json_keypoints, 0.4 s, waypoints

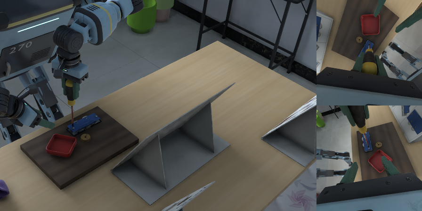R 453 -179 925, 0 70 -71, 100 0 0, 70. L 452 -67 979, 0 -1 -100, -95 -31 0, 29. Base. Camera 1439 -730 1895, -52 58 -63, 70 71 8
{"right": {"points": [452.3, -263.1, 1011.2, 407.8, -179.1, 925.3, 497.4, -179.2, 925.5]}, "left": {"points": [451.5, -66.4, 1098.8, 428.7, -74.6, 978.8, 475.5, -59.5, 978.9]}, "base": [0.0, 0.0, 0.000]}

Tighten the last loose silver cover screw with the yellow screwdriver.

{"right": {"points": [452.4, -262.8, 1011.0, 407.8, -178.9, 925.1, 497.4, -179.0, 925.3]}, "left": {"points": [452.2, -67.0, 1099.6, 448.8, -76.6, 979.6, 455.5, -57.8, 979.6]}, "base": [0.0, -0.1, 0.000]}
